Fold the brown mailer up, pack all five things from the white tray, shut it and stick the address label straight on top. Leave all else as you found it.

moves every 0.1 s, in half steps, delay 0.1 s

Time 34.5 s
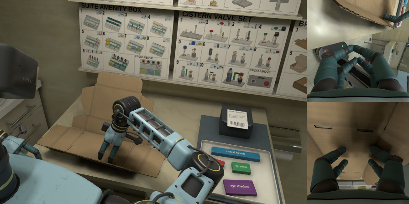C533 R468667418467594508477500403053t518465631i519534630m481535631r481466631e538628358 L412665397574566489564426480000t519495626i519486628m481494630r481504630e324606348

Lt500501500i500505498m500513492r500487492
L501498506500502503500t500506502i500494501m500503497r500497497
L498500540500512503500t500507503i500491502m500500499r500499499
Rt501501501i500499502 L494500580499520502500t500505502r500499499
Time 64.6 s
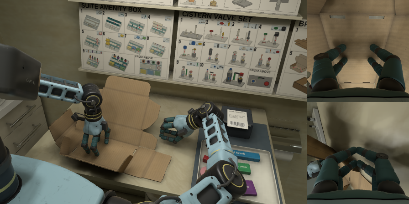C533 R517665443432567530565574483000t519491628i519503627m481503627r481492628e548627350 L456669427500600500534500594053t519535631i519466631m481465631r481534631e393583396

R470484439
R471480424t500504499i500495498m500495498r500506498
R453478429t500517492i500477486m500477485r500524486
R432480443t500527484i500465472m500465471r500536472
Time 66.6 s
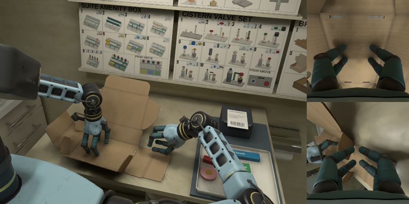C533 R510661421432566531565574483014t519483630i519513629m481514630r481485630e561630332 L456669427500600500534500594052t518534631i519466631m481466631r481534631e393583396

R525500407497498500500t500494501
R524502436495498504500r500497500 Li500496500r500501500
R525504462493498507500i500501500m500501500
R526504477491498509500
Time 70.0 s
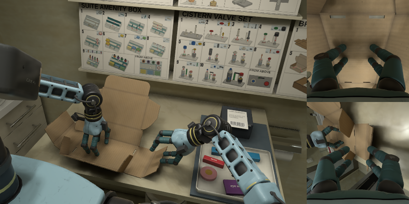C533 R513652407429565525562576478038t519474632i519528632m481527630r481475631e568624319 L456669427500600499534501594052t519534631i519466631m481467631r481534631e393584396

R440500521i500497499m500500501 Lm500501500
R461504513i500501500m500504502
Ri500502500m500506502
R493502503i500502500m500507502
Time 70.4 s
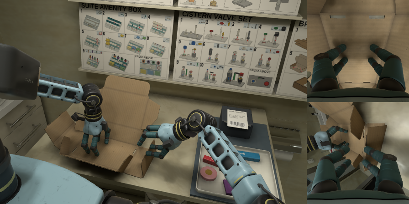C533 R502651410428565525561576479031t519474632i519522630m481519630r481475631e566626325 L456669427500600499534501594052t519534631i519466631m481466631r481534631e393583396

R511500495t500495500i500509501m500514501r500494500
R537496487m500516501 Lt499501501
R561498477t500499500i500503501m500514501r500498500 Li500496501r500500501
R574506472498500496500m500513502
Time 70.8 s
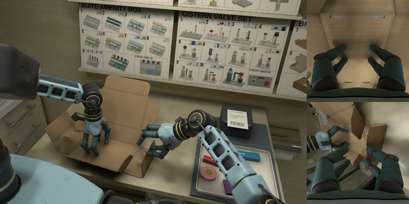C533 R504651410428564525561577479041t519471632i519528631m481522630r481471631e567625324 L456669427500600499534501594052t519534631i519466631m481466631r481534631e393583396

R580506472495500489500i500498500m500511502 Lm500501501
R582498473494500478500m500505501
R568490478492500477500m500496500
R539492487493500483500m500493499 Lt500501500m500501500
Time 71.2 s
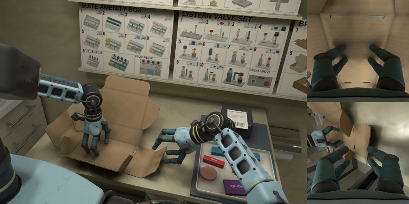C533 R518651405431569524565573477040t519472632i519528631m481535632r481472631e570621317 L456669427500600500534500594052t518534631i519466631m481466631r481534631e393583396

R516496495
hold
Lr500501500
hold
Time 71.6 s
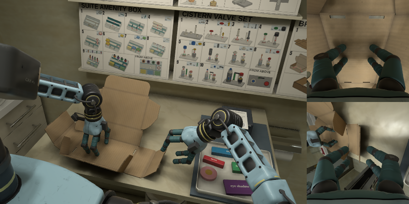C533 R524650403437574522570567475040t519472632i519528631m481528631r481472631e570619316 L456669427500600500534500594052t518534631i519466631m481466631r481534631e393583396

R485514504505500494500
R465538511512500479500
R448556517513500475500t500502500i500499500m500498500r500502500
R447560518510502483500 Li500496500
R457552515506502492500t500506500i500494500m500495500r500505500
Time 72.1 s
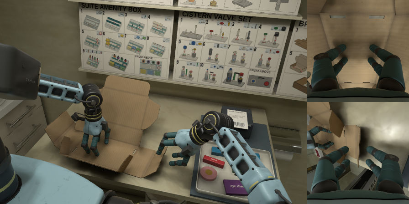C533 R519656404443578526576562478039t519472632i519528631m481528631r481472631e570621317 L456669427500600500534500594052t518534631i519466631m481466631r481534631e393583396

R469540509502500497500t500506500m500495500r500505500
R478526506t500506500i500494500m500495500r500505500
R488514503500500497500t500506500i500494500m500495500r500505500 Li500497501
Rt500506500i500494500m500495500r500505500
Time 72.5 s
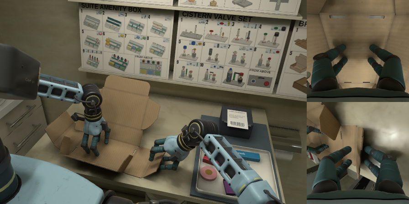C533 R513663406446580528578559480027t519479632i519522631m481523631r481477631e568624320 L456669427500600500534500594052t518534631i519465631m481466631r481534631e393583396

R497500500498502496500t500506500i500494500m500495500r500505500 Lt500502500r500502500
R497498500t500506500i500494500m500495500r500505500
R496498502498500496500t500506500i500494500m500495500r500505500
Rt500506500i500494500m500495500r500505500 Lm500501501
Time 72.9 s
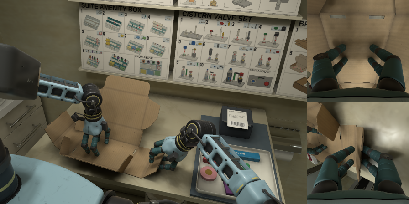C533 R513664406448581527579558478013t519486632i519515631m481517631r481483631e568624320 L456669427500600500534500594052t518534631i519466631m481466631r481534631e393583396

R496500502500500497500t500506500i500494500m500495500r500505500
R496500502500500497500t500506500i500499500m500495500r500505500
R496498502500500497500m500495500r500505500 Lt500501500
R497498500498500496500t500501499m500495500r500505500
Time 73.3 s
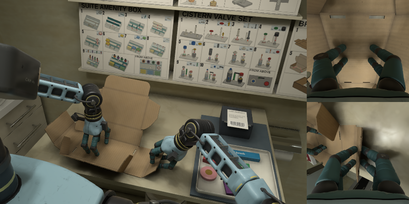C533 R512664407449582527580556478001t519493632i519510632m481511631r481489631e568624321 L456669427500600500534500594052t518534631i519466631m481466631r481534631e393583396

R497500500m500495500r500505500
R496498502499502494500t500505498i500493497m500496498r500504498
R496496502499502492500t500511495i500484493m500487493r500513493
R490490503495502484500t500516492i500476488m500479488r500521488
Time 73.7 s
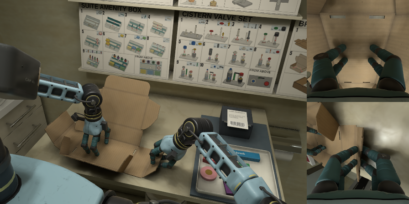C533 R512664407451583526581555478001t519495631i519512632m481509632r481492632e568624322 L456669427500600499534500594052t518534631i519466631m481466631r481534631e393583396

R484482505490502473500t500516492i500475487m500477487r500522487
R478474506485504462500t500516492 Lt500501501r500501501
R474468508485504457500
R473462510485506457500r500520488
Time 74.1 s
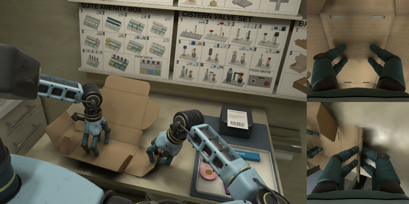C533 R510661407463590523587542474000t519497631i519510631m481508631r481494630e566623328 L456669427500600499534500594052t518534631i519466631m481466631r481534631e393583396

R467458511485506457500 Li500497501r500502501
R463454513486506458500
R457454515485504459500e440460590
R451456516487504466500e441446581
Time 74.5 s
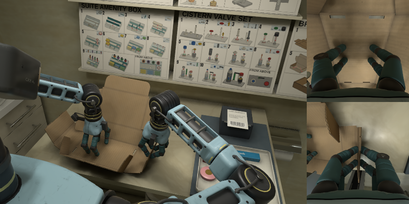C533 R506655409488598515594516469000t519496631i519509631m481508631r481494630e558619343 L456669427500600500534500594052t518534631i519466631m481466631r481534631e393583396

R448460517490504473500e441442571
R458470514495504484500e459452547 Lr500502500
R474482508t500517490i500478488m500478487r500519489
R488492503500502497500
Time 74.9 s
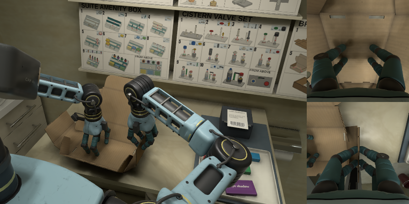C533 R499648411506599509594497467000t519496631i519509631m481508631r481495630e549610355 L456669427500600500534500594052t518534631i519466631m481466631r481534631e393583396

hold
hold
Lr500503500
R488496503 Lt501501500
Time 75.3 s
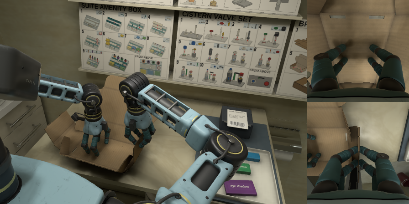C533 R497647412507599508594496467000t519495631i519509631m481508631r481495630e547609357 L456669427500600500534500594052t518534631i519466631m481466631r481534631e393583396

R470490510e481478516
R454486516500502497500t500518490r500518490e467472525
R444488519e455476531 Lt500501500r500501500
R441494519e454490529
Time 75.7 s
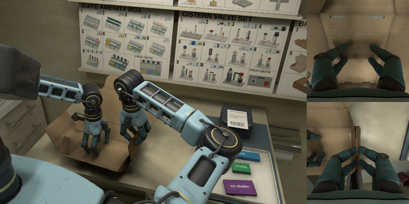C533 R493646414508599508594495467000t519495631i519508631m481508631r481495630e545606359 L456669427500600500534500594052t519534631i519466631m481466631r481535631e393583396

R441502519e453496528
R454504516 Lr500500501
R470504510
R494504501
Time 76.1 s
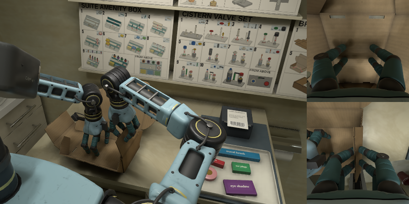C533 R484645417509599507594494467000t518495632i519508630m481508630r481495630e536604364 L456669427500600500534500594052t519534631i519466631m481466631r481535631e393583396

R517500493 Li500498501r500499500
R541500485502502504500
R560502479503500507500t500520489i500480489m500478489
R573508474505500516500
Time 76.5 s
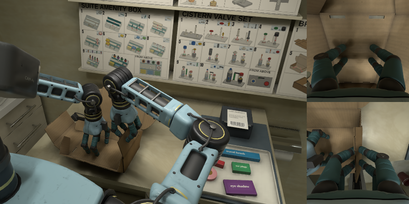C533 R487645416508599508594495467000t518495632i519508630m481508630r481495630e538605363 L456669427500600499534500594053t519534631i519466631m481466631r481535631e393583396

R577516472510498527500
R568518475510498530500t500510495i500489495m500489495r500509495 Lm500501500r500498500
R549514484508498526500t500499500i500499500m500500499r500500501
R529508491504500518500t500497500i500501500m500502500r500498500
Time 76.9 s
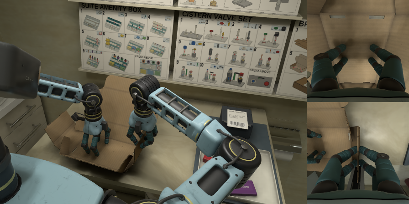C533 R499648411493599514594511469000t519495631i519509631m481508630r481494631e553609352 L456669427500600500534500594053t519534631i519466631m481466631r481535631e393583396

R516504495503500512500t500495500i500503499m500504500r500496500
R511504495503500510500t500488499i500510499m500511500r500490499
R510504497503500507500t500483499i500516499m500515500r500484499 Lr500497500
R510504497503500507500t500488499i500511500m500510500r500487500
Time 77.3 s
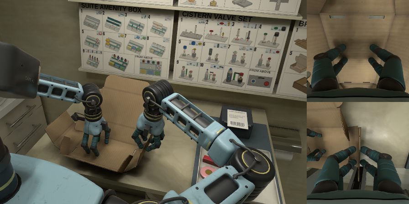C533 R502648410485598516593519469013t519486631i519515631m481515630r481487631e559611345 L456669427500600500534500594053t519534631i519466631m481466631r481535631e393583396

R510504497501500508500t500494500i500505500r500493500 Lt499500500
R510506497503498510500
R510506497503498510500
R510492497503498507500t500493500i500507500m500507500r500493500 Lr500497500
